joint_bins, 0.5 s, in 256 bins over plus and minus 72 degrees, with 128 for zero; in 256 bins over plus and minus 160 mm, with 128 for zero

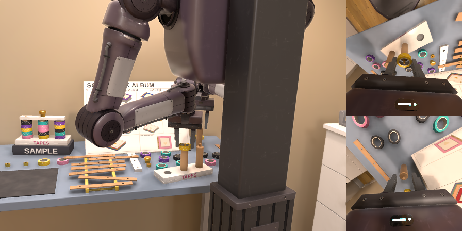R joints 18 -1 1 82 -5 -99 36, 541 -217 101, 0 0 -100, 53 85 0, 42. L joints 1 20 -68 119 38 -89 -1, 293 -25 116, 22 -14 -97, 53 85 0, 41. Torso joints 831. Base. Camera -691 471 472, 89 -40 -23, -41 -91 4

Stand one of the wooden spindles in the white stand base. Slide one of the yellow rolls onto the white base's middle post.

127 129 128 121 128 136 128 97 113 121 141 115 123 146 119 83 128 128 128 128
